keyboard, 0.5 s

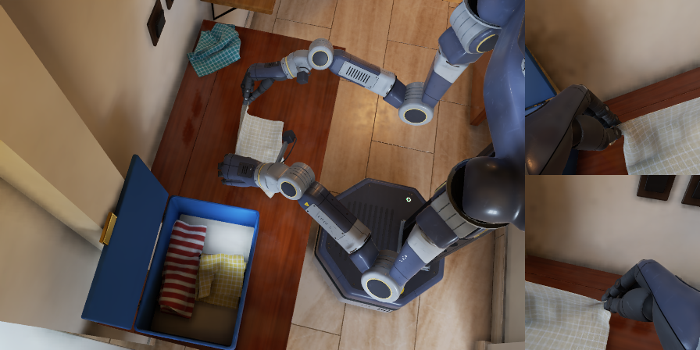R -17 1128 680, -41 81 -42, -90 -29 31, 0, tips 15 47 125, 23 53 127, 3 46 125, -12 47 122, -28 49 110. L -61 1129 483, -27 89 36, 94 32 -11, 0, tips 14 -42 125, 21 -51 126, 3 -48 126, -13 -47 121, -28 -49 109. Base. Camera 1233, 2 93 37, 100 -2 0

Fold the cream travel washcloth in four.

R> d1 s1 L> d1 f1
